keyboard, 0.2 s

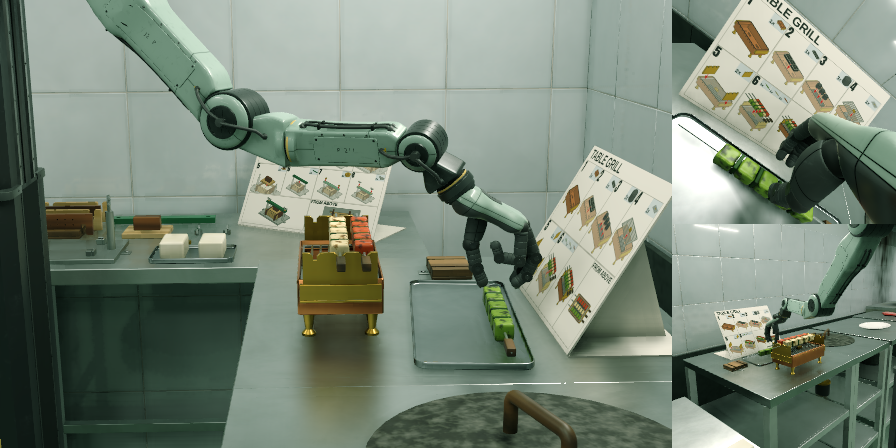R 272 447 1513, 4 100 0, 100 -4 -5, 36, tips 19 28 149, 31 84 150, 8 84 149, -13 48 79. Base. Camera 529, 0 23 97, 100 1 0

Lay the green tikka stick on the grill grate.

> a1 f6 s1
